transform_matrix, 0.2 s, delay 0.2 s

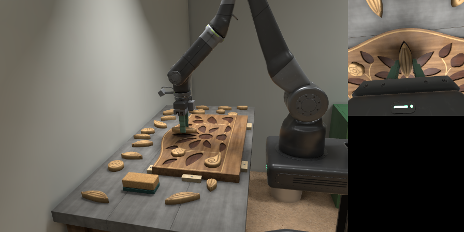R 487 -42 860, 0 0 -100, -1 -100 0, 35. Base. Camera 213 954 1259, 29 -90 -32, -96 -28 -7
matrix: 1.000 -0.011 -0.004 0.487 -0.011 -1.000 0.004 -0.042 -0.004 -0.004 -1.000 0.860; gripper: 0.035
base: 0.000 0.000 0.000

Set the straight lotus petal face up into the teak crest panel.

matrix: 1.000 -0.011 -0.004 0.488 -0.011 -1.000 0.005 -0.041 -0.004 -0.005 -1.000 0.855; gripper: 0.025
base: 0.000 0.000 0.001
